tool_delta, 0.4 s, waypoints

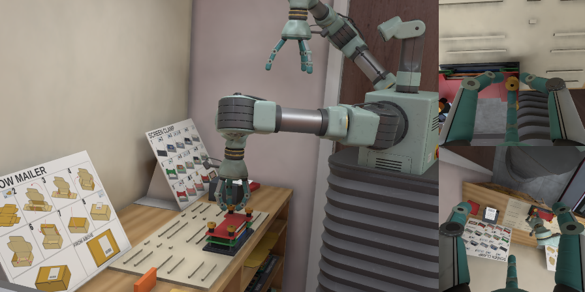R 244 65 1636, 0 100 0, -53 0 -85, 142, tips 0 -82 147, 71 41 147, -71 41 147. L 62 487 1480, -1 100 0, -15 0 99, 33, tips 0 24 146, 21 -12 146, -21 -12 146. Base. Camera 577, 1 20 98, 100 -6 0

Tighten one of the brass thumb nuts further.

R500500500 L500500502500500495486t500493500i493503500m507503500 B500500500
